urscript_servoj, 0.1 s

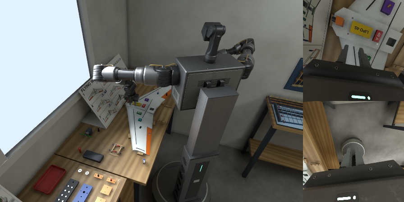R joints 95 43 -118 126 -68 -11 11, 402 -286 171, 0 0 -100, -37 -93 0, 12. L joints 80 68 -120 120 -40 -27 -76, 393 388 91, 24 -11 -96, -44 -90 0, 32. Torso joints 912. Base. Camera -838 576 1116, 75 -21 -62, -24 -97 4
servoj([1.6570, 0.7494, -2.0587, 2.1995, -1.1805, -0.1958, 0.2005]) # right
rq_move(228) # right
servoj([1.3959, 1.1864, -2.1008, 2.1028, -0.6991, -0.4725, -1.3246]) # left
rq_move(181) # left
set_torso([0.912])
set_base([0.000, 0.000, 0.0000])

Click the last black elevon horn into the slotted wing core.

servoj([1.6567, 0.7501, -2.0591, 2.1991, -1.1805, -0.1964, 0.1993]) # right
servoj([1.3486, 1.3794, -2.1051, 2.1194, -0.5759, -0.4414, -1.5308]) # left
set_base([0.000, 0.000, -0.0001])
